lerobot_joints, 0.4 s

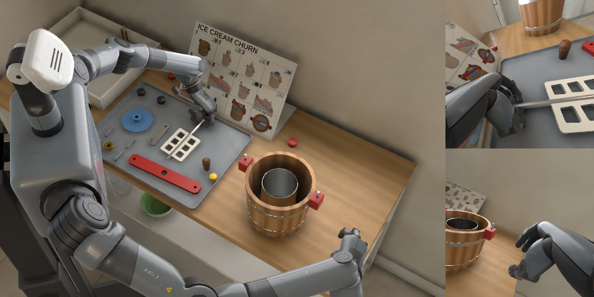R joints 42 41 -26 54 110 -58 -54, 695 -236 242, 4 49 -87, 68 62 38, 39, tips 17 19 124, 26 75 125, 6 75 124, -13 40 67. L joints 28 55 -55 41 130 -53 -68, 455 462 10, -27 -21 -94, -83 54 12, 0, tips 17 -34 107, 25 -55 108, 6 -44 70, -13 -40 62. Torso joints 845. Base. Camera 260 -834 1572, 12 59 -79, 97 -23 -2
{"right_j1.pos": 42.1, "right_j2.pos": 41.2, "right_j3.pos": -25.7, "right_j4.pos": 54.3, "right_j5.pos": 109.7, "right_j6.pos": -58.5, "right_j7.pos": -53.9, "right_grip.pos": 41, "right_thumb_x.pos": 17.0, "right_thumb_y.pos": 19.1, "right_thumb_z.pos": 123.7, "right_index_x.pos": 26.1, "right_index_y.pos": 74.6, "right_index_z.pos": 124.6, "right_middle_x.pos": 5.6, "right_middle_y.pos": 74.8, "right_middle_z.pos": 124.3, "right_ring_x.pos": -13.1, "right_ring_y.pos": 40.4, "right_ring_z.pos": 66.9, "left_j1.pos": 28.2, "left_j2.pos": 54.9, "left_j3.pos": -55.0, "left_j4.pos": 41.4, "left_j5.pos": 129.9, "left_j6.pos": -52.7, "left_j7.pos": -68.3, "left_grip.pos": 0, "left_thumb_x.pos": 17.3, "left_thumb_y.pos": -33.7, "left_thumb_z.pos": 106.7, "left_index_x.pos": 24.7, "left_index_y.pos": -54.9, "left_index_z.pos": 108.0, "left_middle_x.pos": 5.6, "left_middle_y.pos": -44.0, "left_middle_z.pos": 70.2, "left_ring_x.pos": -13.2, "left_ring_y.pos": -40.2, "left_ring_z.pos": 62.2, "t1.pos": 844.8, "forward.pos": 0.0, "left.pos": 0.0, "turn_left.pos": 0.0}

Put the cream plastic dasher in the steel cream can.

{"right_j1.pos": 41.9, "right_j2.pos": 41.3, "right_j3.pos": -25.7, "right_j4.pos": 54.6, "right_j5.pos": 109.7, "right_j6.pos": -58.4, "right_j7.pos": -53.7, "right_grip.pos": 41, "right_thumb_x.pos": 17.1, "right_thumb_y.pos": 18.9, "right_thumb_z.pos": 123.7, "right_index_x.pos": 26.0, "right_index_y.pos": 74.7, "right_index_z.pos": 124.6, "right_middle_x.pos": 5.6, "right_middle_y.pos": 74.9, "right_middle_z.pos": 124.3, "right_ring_x.pos": -13.1, "right_ring_y.pos": 40.4, "right_ring_z.pos": 67.4, "left_j1.pos": 23.7, "left_j2.pos": 75.0, "left_j3.pos": -61.4, "left_j4.pos": 74.7, "left_j5.pos": 132.6, "left_j6.pos": -33.1, "left_j7.pos": -60.6, "left_grip.pos": 0, "left_thumb_x.pos": 18.8, "left_thumb_y.pos": -42.2, "left_thumb_z.pos": 103.1, "left_index_x.pos": 23.7, "left_index_y.pos": -46.2, "left_index_z.pos": 103.3, "left_middle_x.pos": 5.6, "left_middle_y.pos": -44.0, "left_middle_z.pos": 66.3, "left_ring_x.pos": -13.2, "left_ring_y.pos": -40.8, "left_ring_z.pos": 58.3, "t1.pos": 844.4, "forward.pos": 0.0, "left.pos": 0.0, "turn_left.pos": 0.0}
